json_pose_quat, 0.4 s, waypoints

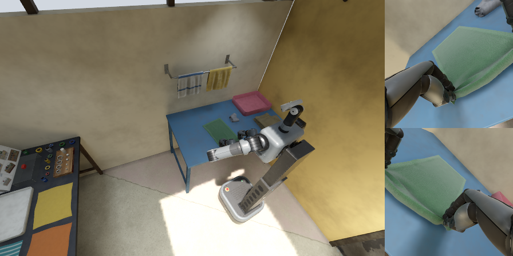R 409 -92 49, 0 -1 -100, 100 9 0, 0, tips 15 39 124, 24 49 124, 6 50 126, -13 47 121. L 411 122 41, 0 -1 -100, -100 5 0, 2, tips 16 -32 124, 24 -49 125, 6 -51 125, -13 -48 121. Base. Camera -289 944 1469, 56 -34 -75, -48 -88 5
{"right": {"position": [0.409, -0.092, 0.049], "rotation": [0.004, 0.674, 0.739, -0.003], "gripper": 0.000, "thumb": [0.015, 0.039, 0.124], "index": [0.024, 0.049, 0.124], "middle": [0.006, 0.050, 0.126], "ring": [-0.013, 0.047, 0.121]}, "left": {"position": [0.411, 0.122, 0.041], "rotation": [0.001, 0.691, -0.723, 0.003], "gripper": 0.002, "thumb": [0.016, -0.032, 0.124], "index": [0.024, -0.049, 0.125], "middle": [0.006, -0.051, 0.125], "ring": [-0.013, -0.048, 0.121]}, "base": [0.000, 0.000, 0.000]}

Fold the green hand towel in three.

{"right": {"position": [0.440, -0.092, 0.080], "rotation": [-0.001, 0.671, 0.741, -0.008], "thumb": [0.023, 0.078, 0.101], "index": [0.022, 0.026, 0.112], "middle": [0.006, 0.036, 0.118]}, "left": {"position": [0.434, 0.123, 0.069], "rotation": [0.005, 0.692, -0.721, -0.002], "gripper": 0.000, "thumb": [0.023, -0.076, 0.101], "index": [0.022, -0.026, 0.112], "middle": [0.006, -0.037, 0.117], "ring": [-0.013, -0.047, 0.121]}}
